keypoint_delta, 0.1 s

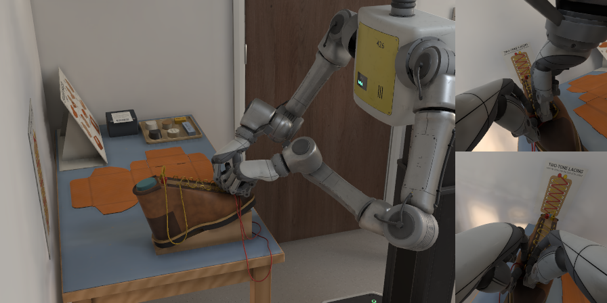R -6 778 1450, 6 93 -36, -96 -4 -28, 0, tips 19 45 123, 21 57 124, 7 48 68, -11 46 61. L 1 778 1430, -48 86 18, 86 42 27, 5, tips 17 -36 123, 18 -66 124, 7 -47 77, -11 -44 68. Base. Camera 935, -1 41 91, 100 2 0

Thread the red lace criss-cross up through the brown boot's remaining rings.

R500502499505499502496499499t502513494i501489495m500500500r500499500 L500499500497499498505503501t500500500i500500500m500500503r500501502 B500500500
